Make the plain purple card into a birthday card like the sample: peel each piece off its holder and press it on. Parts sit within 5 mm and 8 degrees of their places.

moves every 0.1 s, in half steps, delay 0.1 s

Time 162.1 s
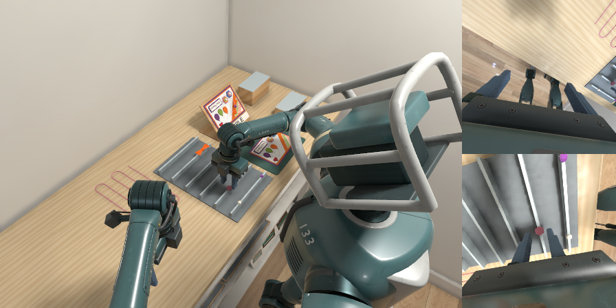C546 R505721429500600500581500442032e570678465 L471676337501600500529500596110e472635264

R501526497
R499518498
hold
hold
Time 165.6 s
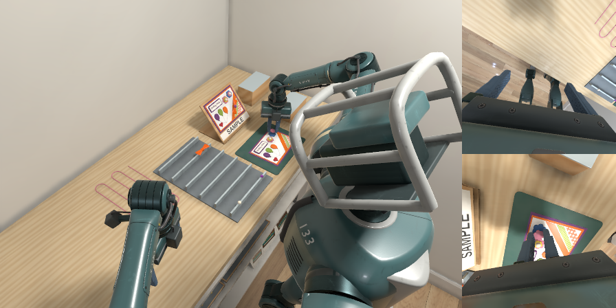C546 R549726504499600500600501495019e603633466 L471676337501600500529500596110e472635264

hold
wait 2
R499508498
R498516497
R500516496
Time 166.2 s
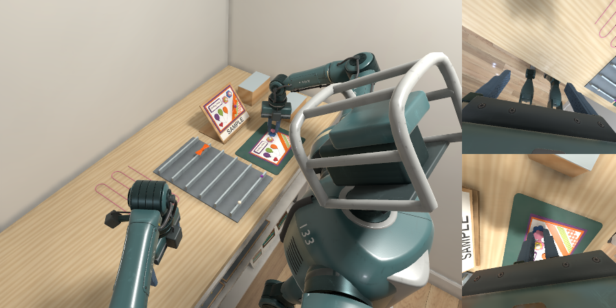C546 R549726504500600500600500495019e602633466 L470676337501600500529500596110e472635264

R502510499
R500506500
R500504500500500500510
R500500500500500500504
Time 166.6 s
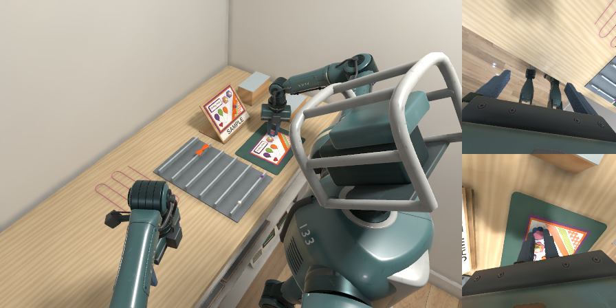C546 R549729503500600500600500495019e602634467 L471676337501600500529500596110e472635264

hold
hold
hold
R498494501
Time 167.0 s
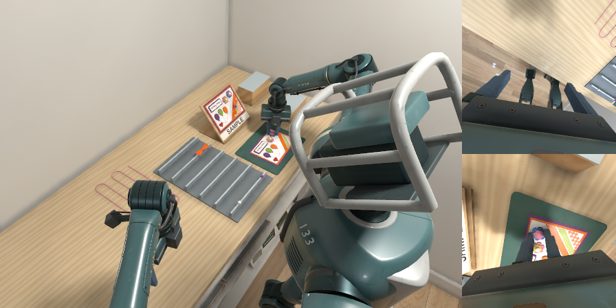C546 R549729503500600500600500495023e602634467 L471676337501600500529500596110e472635264

R497488502
R485488502
R474496503
R479510503
